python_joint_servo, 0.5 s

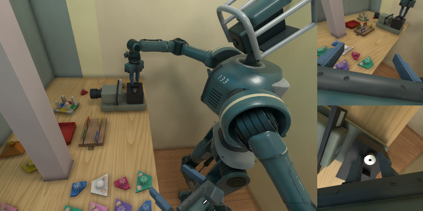R joints 88 43 -81 87 87 -98 -107, 521 -241 1065, 1 -2 -100, -49 -87 1, 34. L joints -44 29 69 130 124 -75 120, 267 373 1124, 71 -65 -26, -69 -72 -9, 110. Torso joints 465. Base. Camera 301 613 1547, 6 -80 -60, -99 -13 7
right.servo_j([1.537, 0.757, -1.419, 1.518, 1.522, -1.703, -1.876])
right.gripper.move(0.034)
left.servo_j([-0.764, 0.502, 1.207, 2.267, 2.169, -1.308, 2.086])
left.gripper.move(0.110)
torso.move(0.465)
base.move(0.000, 0.000, 0.000)

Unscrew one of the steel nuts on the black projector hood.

right.servo_j([1.533, 0.762, -1.415, 1.522, 1.523, -1.699, -0.785])
